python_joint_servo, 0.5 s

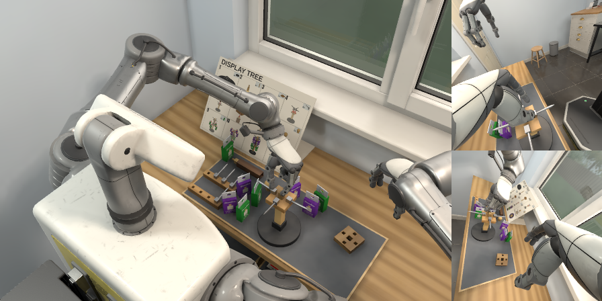R joints 49 76 -45 129 79 -57 13, 568 -243 352, 0 0 -100, 64 77 0, 81, tips 11 2 134, 26 100 135, 7 100 135, -11 44 71. L joints 80 48 -87 107 120 -44 -27, 515 26 238, -33 -1 -95, -1 100 0, 9, tips 16 -32 134, 16 -69 136, 7 -47 71, -11 -45 65. Torso joints 864. Base. Camera -141 -380 1192, 51 47 -72, 63 -77 -5
right.servo_j([0.848, 1.333, -0.788, 2.243, 1.386, -0.988, 0.225])
right.gripper.move(0.081)
right.move_thumb(0.011, 0.002, 0.134)
right.move_index(0.026, 0.100, 0.135)
right.move_middle(0.007, 0.100, 0.135)
right.move_ring(-0.011, 0.044, 0.071)
left.servo_j([1.391, 0.830, -1.527, 1.862, 2.090, -0.767, -0.468])
left.gripper.move(0.009)
left.move_thumb(0.016, -0.032, 0.134)
left.move_index(0.016, -0.069, 0.136)
left.move_middle(0.007, -0.047, 0.071)
left.move_ring(-0.011, -0.045, 0.065)
torso.move(0.864)
base.move(0.000, 0.000, 0.000)

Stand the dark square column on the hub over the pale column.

right.servo_j([0.852, 1.335, -0.786, 2.244, 1.391, -0.990, 0.225])
right.gripper.move(0.082)
right.move_thumb(0.011, 0.001, 0.133)
right.move_ring(-0.011, 0.044, 0.070)
left.servo_j([1.429, 0.853, -1.506, 1.884, 2.124, -0.794, -0.450])
left.move_thumb(0.015, -0.031, 0.134)
left.move_index(0.016, -0.068, 0.136)
left.move_middle(0.006, -0.047, 0.080)
left.move_ring(-0.011, -0.044, 0.071)
torso.move(0.862)
